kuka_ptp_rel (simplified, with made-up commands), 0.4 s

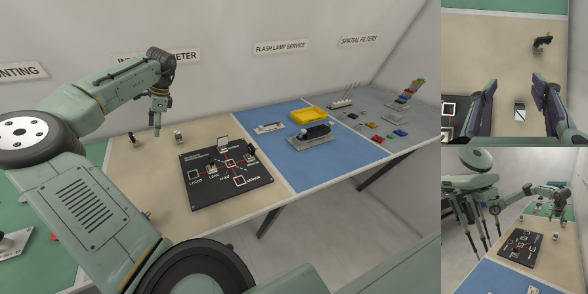R joints -41 113 88 84 -98 -109 45, 774 51 127, -1 35 -94, 100 6 1, 66. Torso joints 612. Base. Camera 232 -28 492, 67 -25 -70, -35 -94 0

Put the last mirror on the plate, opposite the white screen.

PTP_REL {A1 -0.24, A2 -2.03, A3 3.53, A4 -13.20, A5 5.40, A6 2.52, A7 14.01}
SET_torso({t1 1.8})
